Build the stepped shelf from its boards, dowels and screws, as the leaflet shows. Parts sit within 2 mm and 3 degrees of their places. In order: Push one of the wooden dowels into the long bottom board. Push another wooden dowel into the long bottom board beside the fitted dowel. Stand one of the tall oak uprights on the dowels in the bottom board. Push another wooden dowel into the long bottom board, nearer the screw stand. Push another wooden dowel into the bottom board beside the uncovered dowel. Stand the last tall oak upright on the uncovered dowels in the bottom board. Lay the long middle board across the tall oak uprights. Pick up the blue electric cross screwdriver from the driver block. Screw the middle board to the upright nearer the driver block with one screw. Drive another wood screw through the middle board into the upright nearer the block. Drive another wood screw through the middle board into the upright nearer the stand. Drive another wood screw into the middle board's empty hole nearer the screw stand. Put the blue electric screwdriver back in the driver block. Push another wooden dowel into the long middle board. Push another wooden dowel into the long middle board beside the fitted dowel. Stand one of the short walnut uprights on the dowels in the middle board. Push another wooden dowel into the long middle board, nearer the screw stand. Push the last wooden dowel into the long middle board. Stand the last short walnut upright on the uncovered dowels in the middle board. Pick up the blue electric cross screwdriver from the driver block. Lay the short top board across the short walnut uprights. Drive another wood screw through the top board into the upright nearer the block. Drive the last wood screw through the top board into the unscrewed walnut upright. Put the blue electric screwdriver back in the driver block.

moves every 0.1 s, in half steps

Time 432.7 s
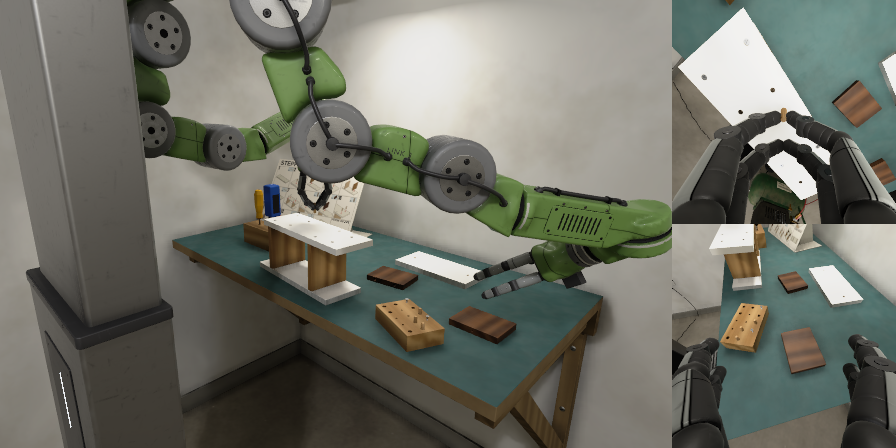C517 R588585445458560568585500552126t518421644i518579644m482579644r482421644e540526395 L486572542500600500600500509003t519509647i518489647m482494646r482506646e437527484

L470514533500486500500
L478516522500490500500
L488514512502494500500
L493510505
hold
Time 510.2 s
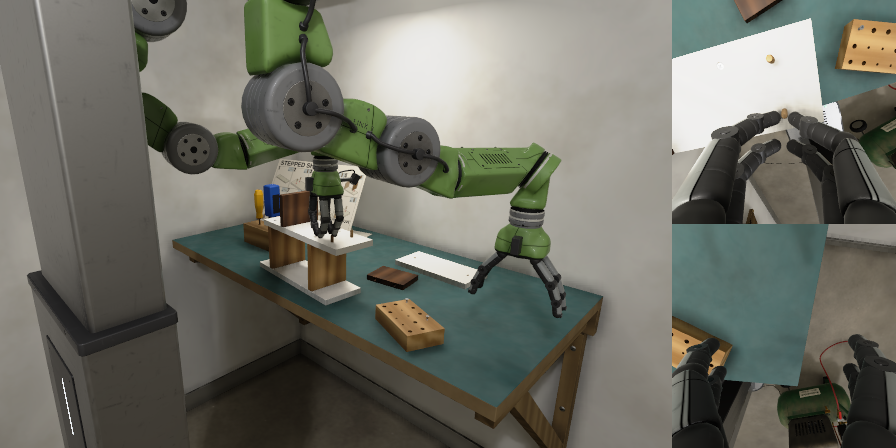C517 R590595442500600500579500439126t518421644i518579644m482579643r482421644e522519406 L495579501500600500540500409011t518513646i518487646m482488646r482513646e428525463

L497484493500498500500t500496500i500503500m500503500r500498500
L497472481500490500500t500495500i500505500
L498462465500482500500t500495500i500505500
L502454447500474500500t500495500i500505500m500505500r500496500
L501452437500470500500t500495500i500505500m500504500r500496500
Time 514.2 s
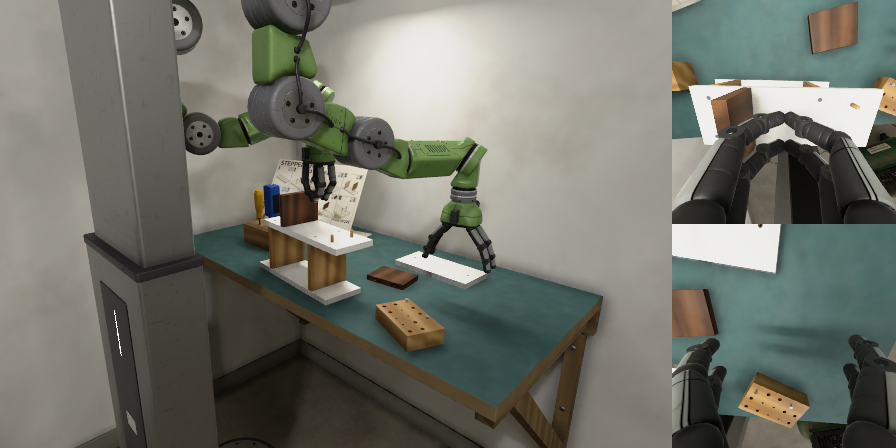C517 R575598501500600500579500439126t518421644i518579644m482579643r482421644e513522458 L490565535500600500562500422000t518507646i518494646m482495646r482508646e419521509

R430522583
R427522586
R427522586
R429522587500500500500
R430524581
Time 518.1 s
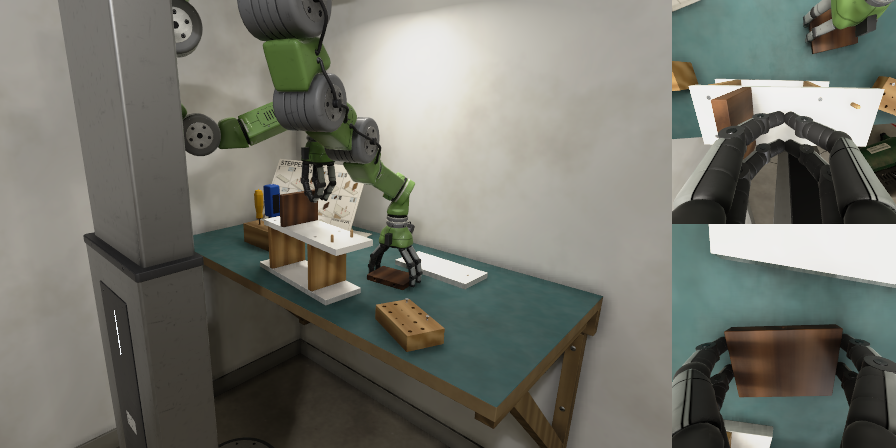C517 R544624539499600500579500439118t518433646i518567646m482567646r482433646e510523483 L490565535500600500562500422000t518507646i518494646m482495646r482508646e419522509

Rt500496501i500489503m500489503r500510503
Rt500516505i500463503m500464504r500537504
Rt500536504i500441496m500442497r500563496
R496500499500498500500t500541502i500433489m500433490r500571490
Ri500433489r500571490
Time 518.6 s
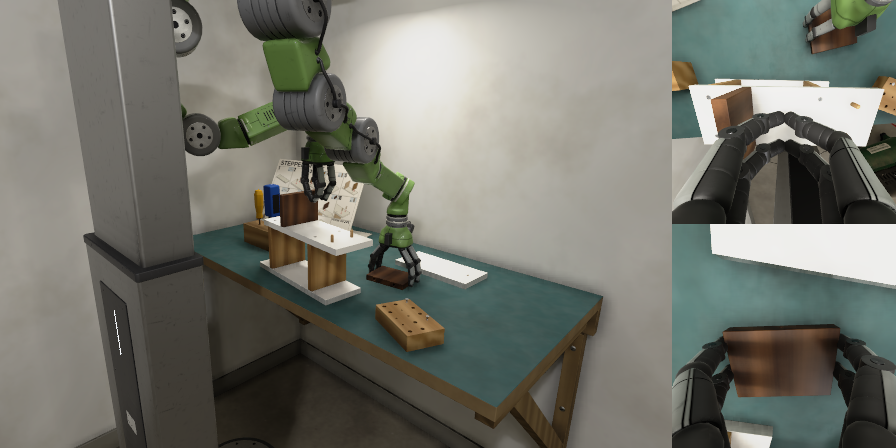C517 R544624540500600500579500439113t518433648i518563647m482563648r482434647e509523483 L490565535500600500562500422000t518507646i518494646m482495646r482508646e419522509

R498500498m500433489
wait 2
R498494498 L510494502
R498484498 L525486507
R502470498 L544476514
R503458492 L561468519
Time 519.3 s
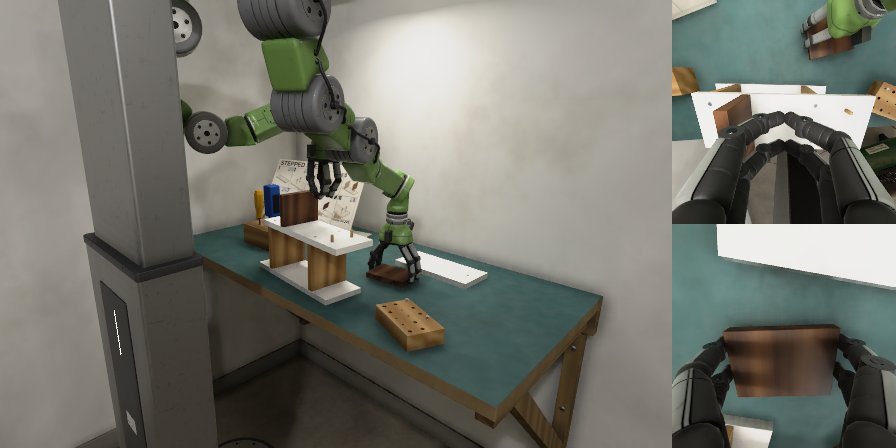C517 R544621539500600499579500439113t518433648i518562648m482563648r482434647e509522481 L495563537500600500562500422000t518507646i518494646m482495646r482508646e425520511

R508444481e489500470 L571464523t500497499
R514434466 L567464523i500504499
R524426447 L552472518i500504499
R531420430 L533482510i500504498
R537416421 L514490503
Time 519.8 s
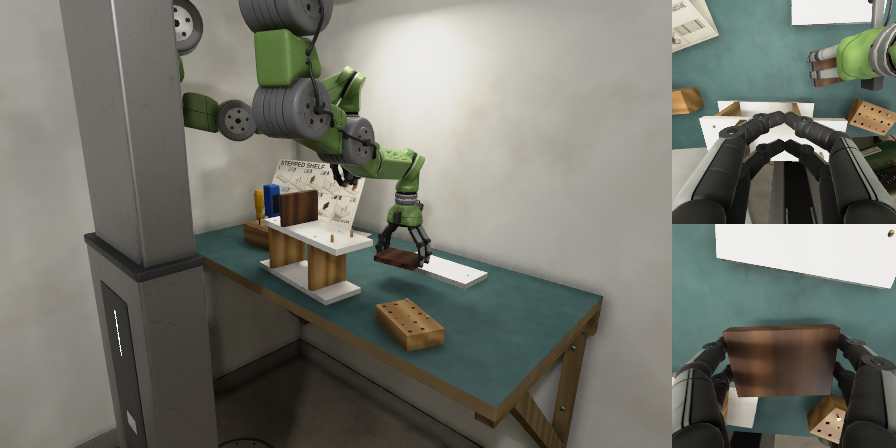C517 R549604529500600500579500439113t518433648i518562648m482563648r482434647e505522469 L510556543500600499562500422000t518507646i518494647m482495646r482508646e440514517

R540416418
R540416416
R540416418
R536424425
R532432435
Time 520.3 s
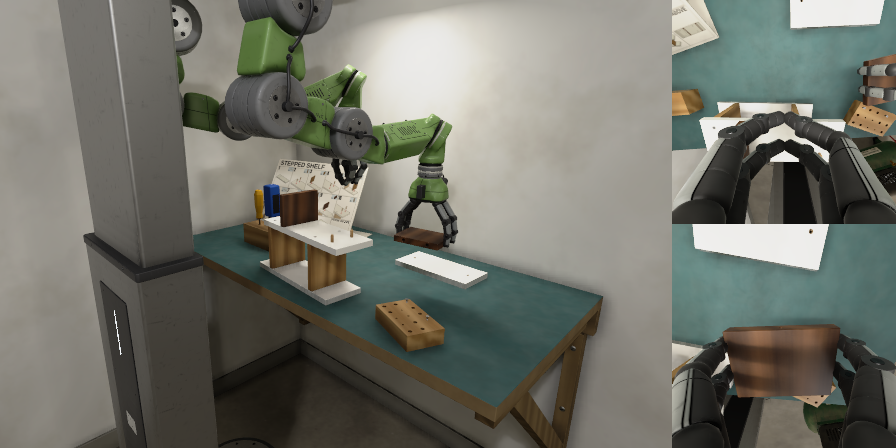C517 R559583508500600501579501439113t518433648i518562648m482563648r482434647e503517456 L511555543500600500562500422000t518507646i518494646m482495646r482508646e441514517

R523450451
R514468468 L498498500
R507484485
hold
R498498500 Lt500498499
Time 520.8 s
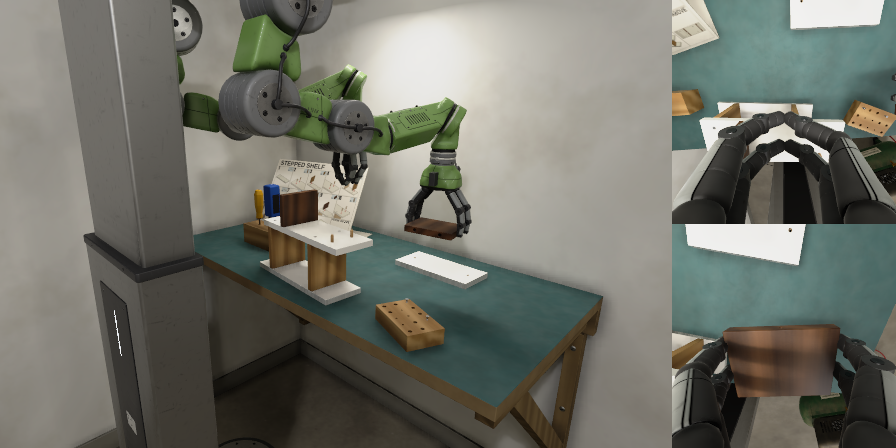C517 R564575501499600500579500439113t518433648i518562648m482563648r482434647e503514453 L511555543500600500562500422000t518507646i518494646m482495646r482508646e441514517

hold
B499501500
B491505500
B478511501
B465517501
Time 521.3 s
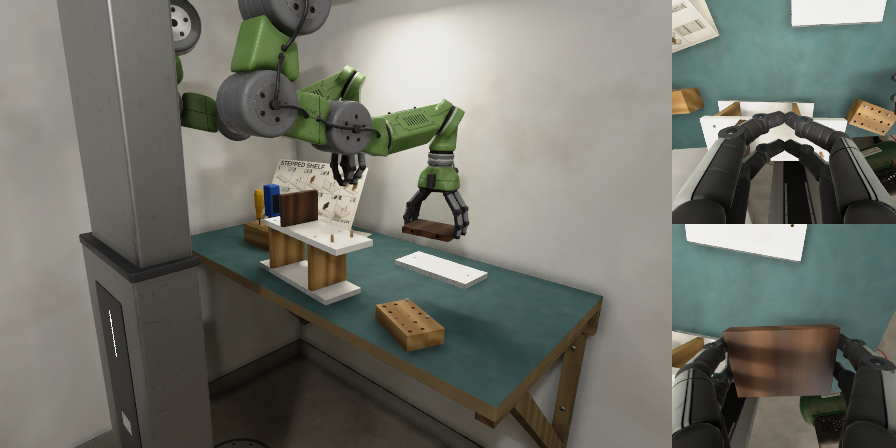C517 R561577500499600499579501439113t518433648i518562648m482563648r482434647e499514452 L508556542499600500562500422000t518507646i518494646m482495646r482508646e436514516

B459521501
B461520500
B472514500
B488505500
hold
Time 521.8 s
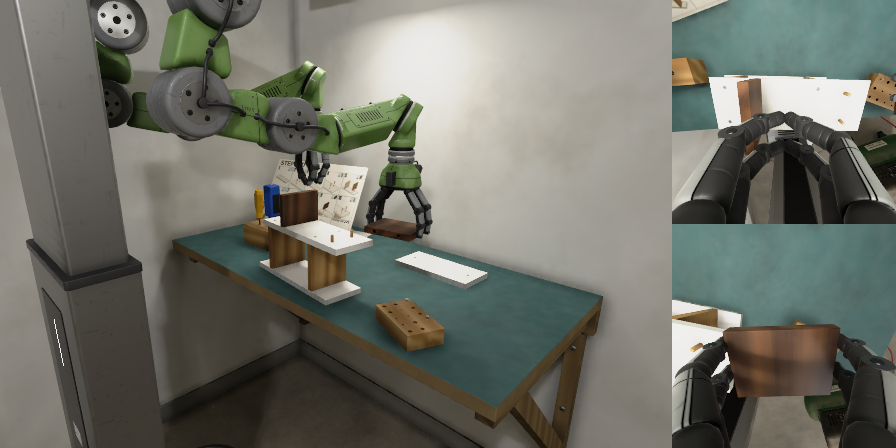C517 R538573494501600500579499439113t518433648i518562648m482563648r482434647e482514447 L485554535502600500562499422000t518507646i518494646m482495646r482508646e419514510

hold
hold
hold
hold
hold
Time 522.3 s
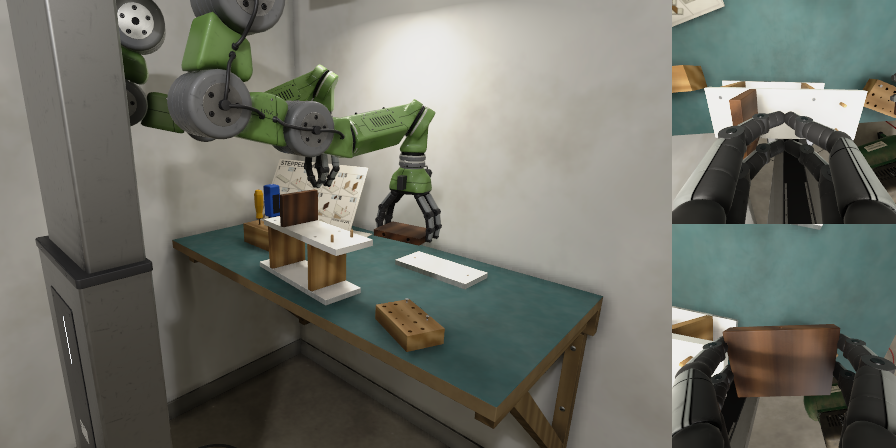C517 R544576495499600500579501439113t518433648i518562648m482563648r482434647e482514447 L491555536500600500562500422000t518507646i518494646m482495646r482508646e420514510

hold
L504502503
hold
R504502501 L506502501
R494498499501496504500 L502494490
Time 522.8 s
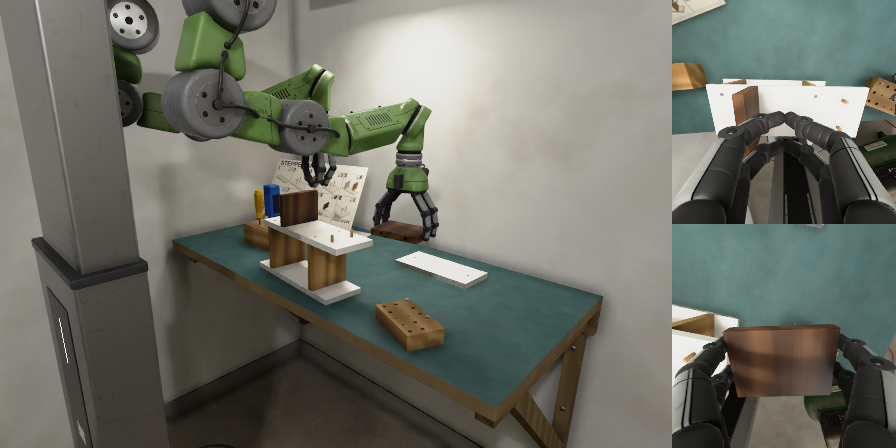C517 R543576495499600499579500439113t518433648i518562648m482563648r482434647e482514447 L490556537500600500562500422000t518507646i518494646m482495646r482508646e420514511

R486492499506488509500 L504486478
R479486502515476517500 L515478460
R473486505524464527500 L531470441
R468486508532456534500 L544464425
R466488510540450538500e518494499 L554460414e544462480
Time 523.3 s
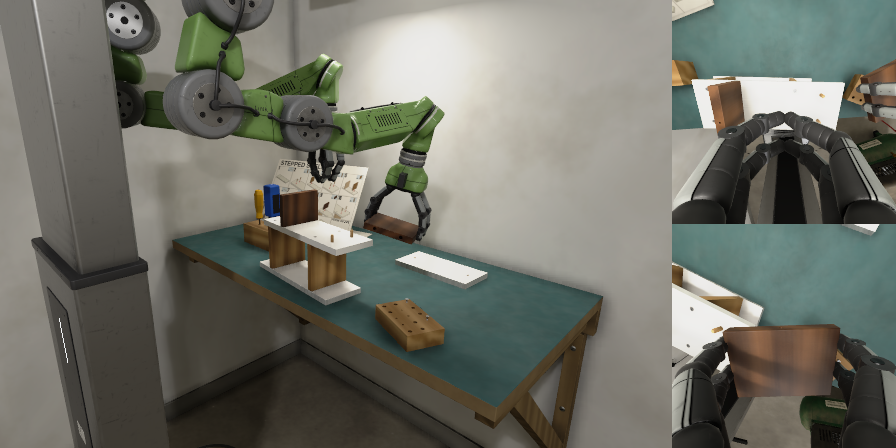C517 R536573496479597513589524463113t518433648i518562648m482563648r482434647e485512446 L496550525500600500562500422000t518507646i518494646m482495646r482508646e425510508

R463486514548448535500e519502497 L552464418500498502500e545462478
R461484513555452533500 L542474428
R457484512562458530500 L526486450
R455484512567462524500 L511494472
R455486512572470519500 L502500490
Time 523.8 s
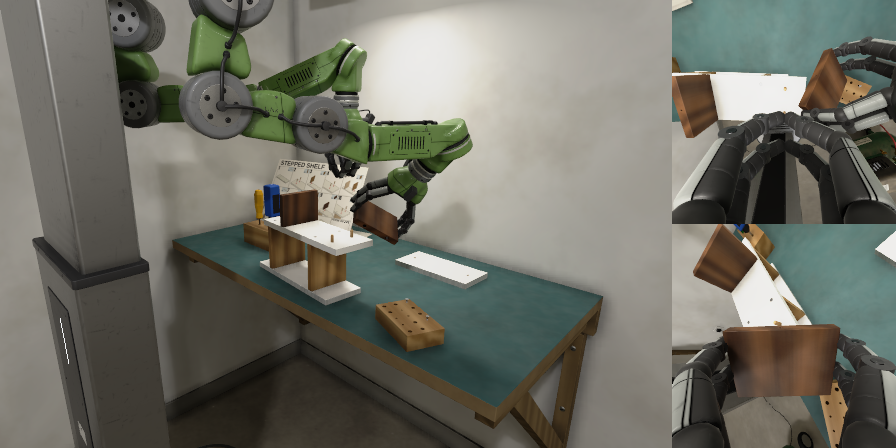C517 R526569501444572541583552522113t518433648i518562648m482563648r482434647e491512443 L507544509499600500563501422000t518507646i518494646m482495646r482508646e434504503

R455486514574476516500 L498500498
R455488514577484510500
R455488512580490507500
R455490512579498502500
R457492512575504500500
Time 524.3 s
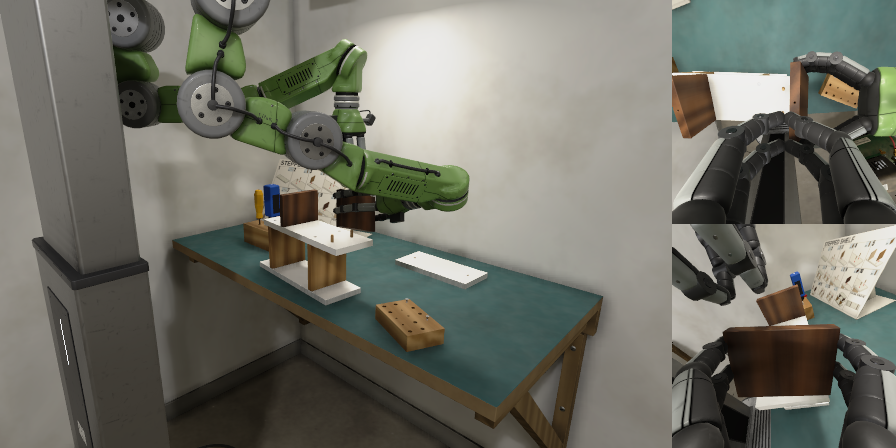C517 R514565505432528568574527562113t518433648i518562648m482563648r482434647e488520439 L507544508499600500563500422000t518507646i518494646m482495646r482508646e434505503

R461498511564508497500
R470506509547510497500 L496498501i500503499
R483510505529508497500
R489512502514502499500
R496508501
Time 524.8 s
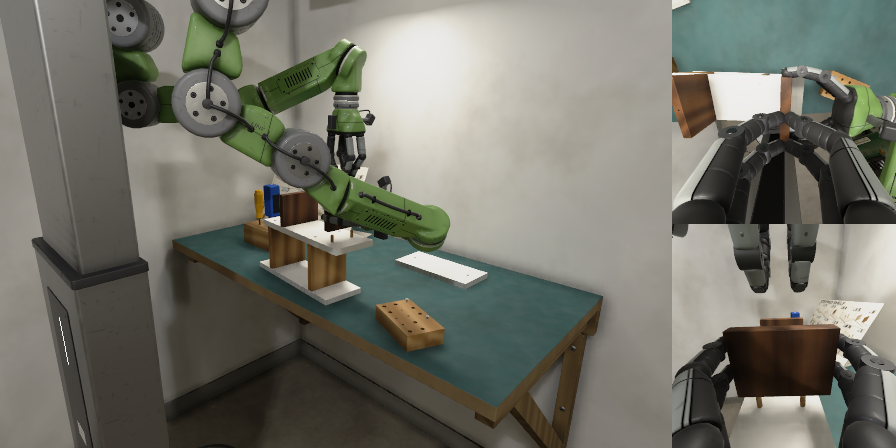C517 R508566507437501578578501563113t518433648i518562648m482563648r482434647e485526437 L507544508499600500563500422000t518507646i518494646m482495646r482508646e434505503

hold
R496500499
hold
hold
hold
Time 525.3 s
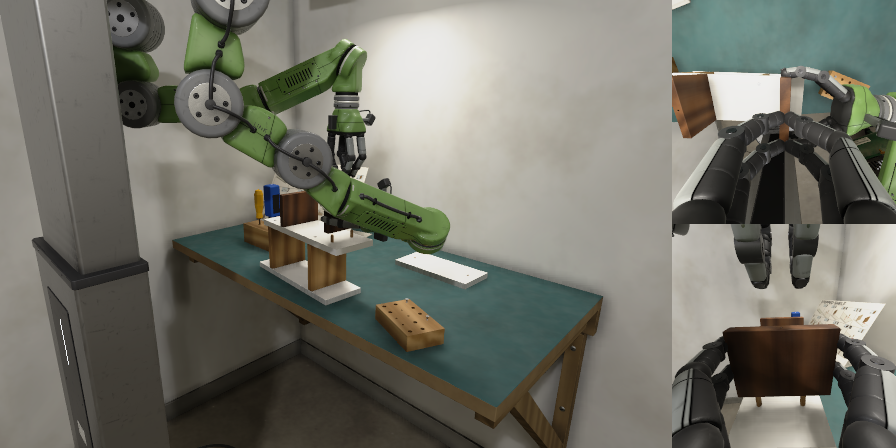C517 R508566507437501577577501563113t518433648i518562648m482563648r482434647e485526438 L507544508499600500563500422000t518507646i518494646m482495646r482508646e434505503

hold
R496498501 L496498499
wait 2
R496498499
R494500499 L496502501
R492504499 L496506501
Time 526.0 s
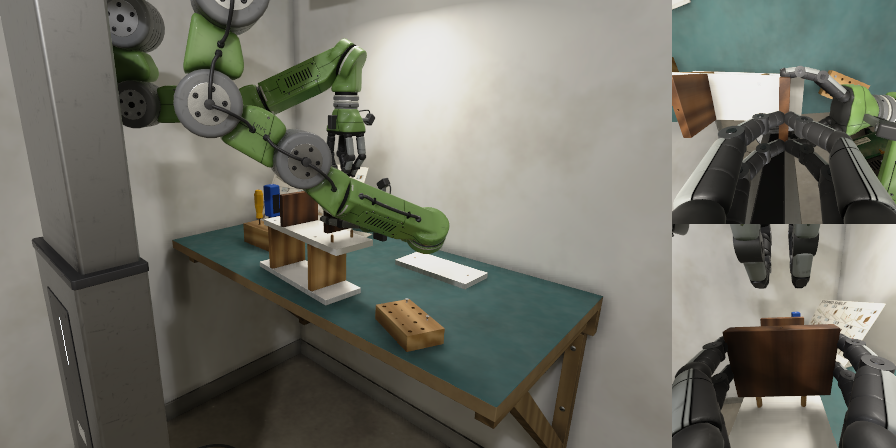C517 R508567507437501577577501563113t518433648i518562648m482563648r482434647e485526438 L507544508499600500563500422000t518507646i518494646m482495646r482508646e434505503

R492506499 L494512499
R492508501500502500500 L494516499500500498500
R492510501 L494520499
R492510499 L492524499
R496508499 L492526499
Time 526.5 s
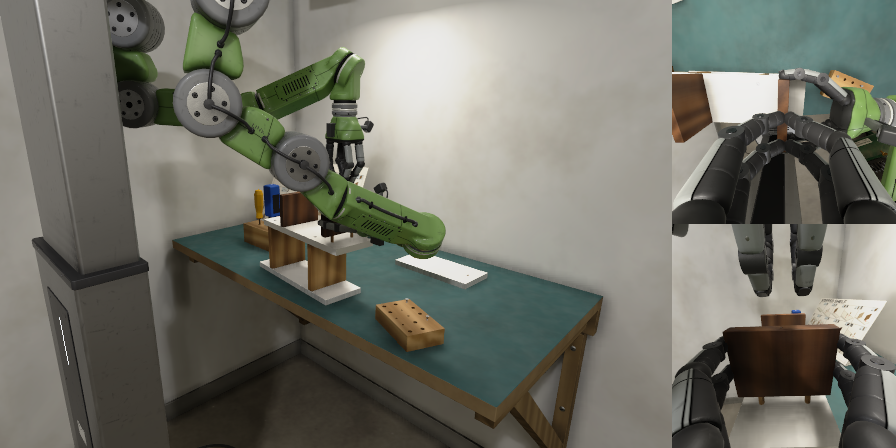C517 R506569507437501578578501563113t518433648i518562648m482563648r482434647e484528437 L506549508500600500563500422000t518507646i518494646m482495646r482508646e432509503

R496508499 L494528501
R496508499 L494524501r500496499
L494520501500500498500
L496514499
R494506499500500500500 L498508500i500504498
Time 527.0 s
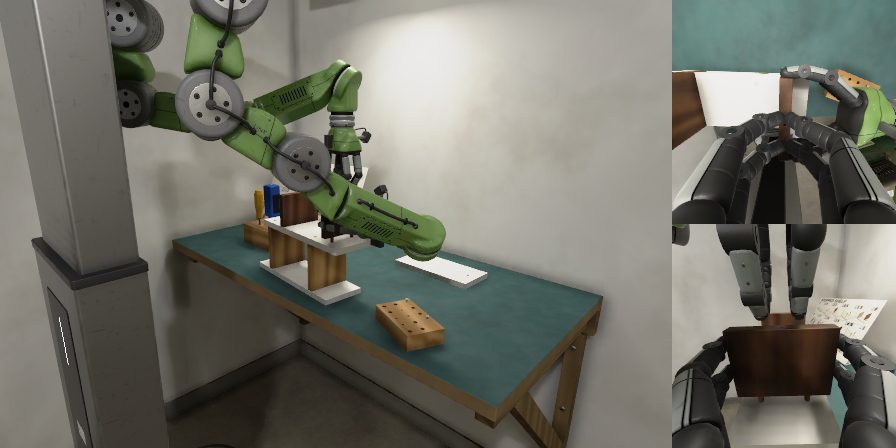C517 R507570507437500578578501563113t519433648i518562648m482563648r482434647e485528438 L505555508500600500563500422000t518507646i518494646m482495646r482508646e431513503

hold
L498500502
hold
hold
L498502500
L498504500
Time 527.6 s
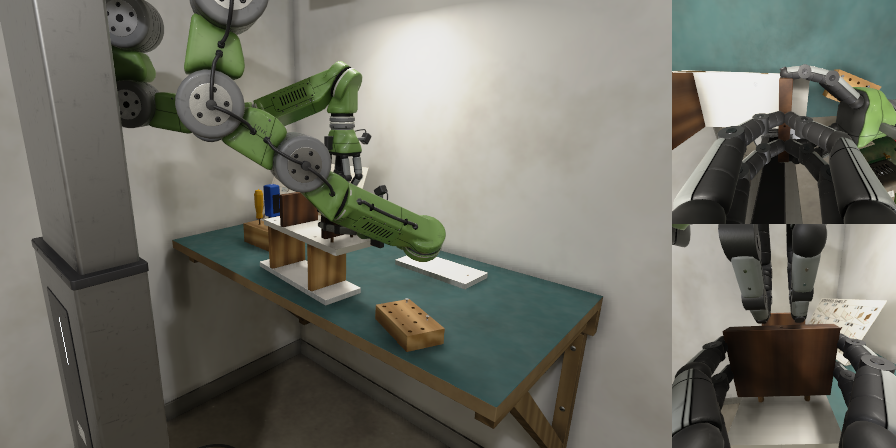C517 R507570507437500578578500563113t519433648i518562648m482563648r482434647e485528438 L505556508500600500563500422000t518507646i518494646m482495646r482508646e431513503

R496506501 L498508502
R496508501 L498512502
R496510499 L498514502
R496512501 L498516502r500497499
R496514501 L497520504
